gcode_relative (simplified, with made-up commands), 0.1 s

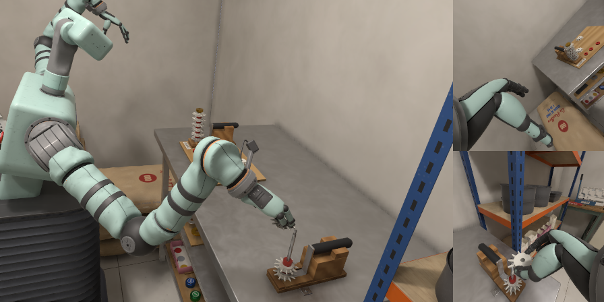R 558 -605 193, 62 17 -77, 25 -97 -1, 17, tips 14 19 104, 13 59 105, 6 37 53. L 330 452 375, 0 0 -100, -100 0 0, 81, tips 13 10 103, 18 -89 104, 3 -89 105. Base. Camera 175 -1086 619, 39 82 -43, 92 -38 11

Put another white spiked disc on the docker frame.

T1 G91 G1 X-0.4 Y-3.6 Z0.0 A0.2 B0.1 C-0.2 S1.8
T1 M100 (index) 0.0 1.1 0.4
